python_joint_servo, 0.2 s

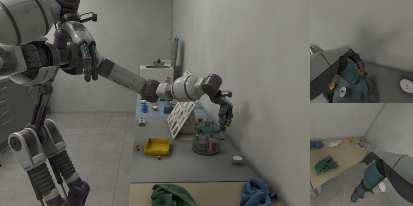R joints 126 81 -72 139 80 -115 90, 460 -387 1298, -1 0 -100, 75 -67 -1, 119, tips 21 -14 152, 30 130 154, 6 130 155. L joints 77 23 -46 72 13 -107 89, 892 261 967, 2 -2 -100, -39 -92 1, 24, tips 21 -36 153, 34 -80 155, 9 -81 154. Torso joints 505. Base. Camera 953 -1176 1417, -29 93 -24, 95 30 1
right.servo_j([2.202, 1.414, -1.255, 2.425, 1.391, -2.004, 1.567])
right.gripper.move(0.119)
right.move_thumb(0.021, -0.014, 0.152)
right.move_index(0.030, 0.130, 0.154)
right.move_middle(0.006, 0.130, 0.155)
left.servo_j([1.345, 0.395, -0.795, 1.262, 0.228, -1.869, 1.548])
left.gripper.move(0.024)
left.move_thumb(0.021, -0.036, 0.153)
left.move_index(0.034, -0.080, 0.155)
left.move_middle(0.009, -0.081, 0.154)
torso.move(0.505)
base.move(0.000, 0.000, 0.000)

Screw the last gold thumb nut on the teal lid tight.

right.servo_j([2.203, 1.413, -1.254, 2.427, 1.394, -2.005, 1.570])
left.servo_j([1.371, 0.354, -0.801, 1.189, 0.201, -1.941, 1.650])
left.gripper.move(0.016)
left.move_thumb(0.022, -0.044, 0.151)
left.move_index(0.033, -0.077, 0.154)
left.move_middle(0.009, -0.078, 0.153)
